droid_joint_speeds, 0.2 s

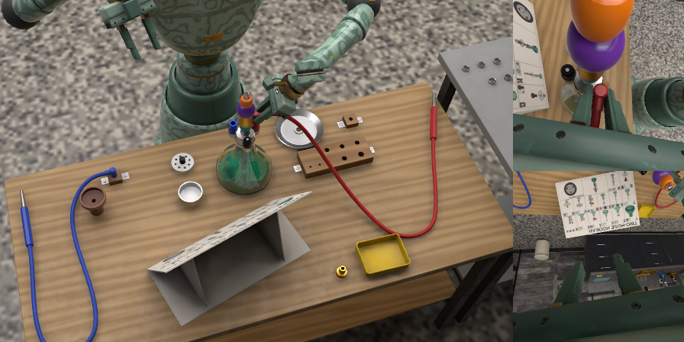R joints 104 57 -53 117 128 -119 -99, 464 -239 592, 61 21 -76, -33 94 -1, 43. L joints 71 34 -77 93 119 -74 151, 468 37 252, -10 -61 -78, -99 16 0, 17. Torso joints 369. Base. Camera 1537 -361 1719, -51 19 -84, 31 95 3

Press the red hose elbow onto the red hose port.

[0.00, 0.00, 0.00, -0.01, 0.00, 0.00, 0.00, 0.61, -0.01, 0.00, 0.00, -0.01, 0.00, 0.01, -0.01, 1.00, -0.001, 0.000, 0.000, 0.00]
